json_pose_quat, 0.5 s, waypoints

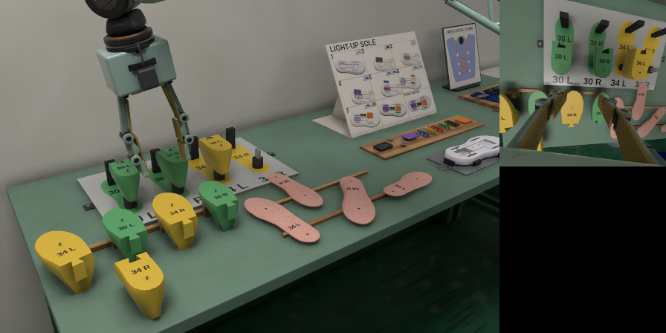R 698 -731 153, -16 3 -99, -98 5 17, 82. Camera 1027 97 570, -49 -75 -45, -83 55 0
{"arm": {"position": [0.698, -0.731, 0.153], "rotation": [0.049, 0.685, -0.724, -0.068], "gripper": 0.082}}

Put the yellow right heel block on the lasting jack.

{"arm": {"position": [0.807, -0.562, 0.138], "rotation": [0.166, 0.689, -0.699, 0.097]}}
